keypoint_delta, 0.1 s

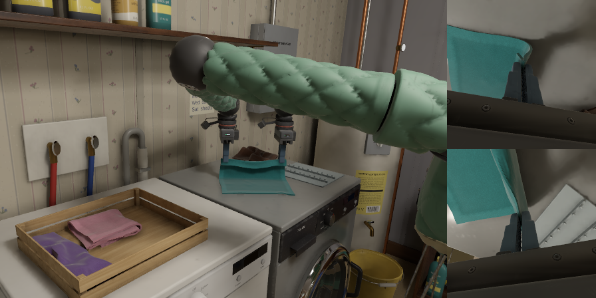R 237 363 1238, 0 100 0, -6 0 100, 4. L 21 365 1225, 0 100 0, -6 0 100, 4. Base. Camera 449, 1 26 97, 100 -4 0

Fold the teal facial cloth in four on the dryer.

R501496475501501498500501507 L502495479500500505501500496 B500500500
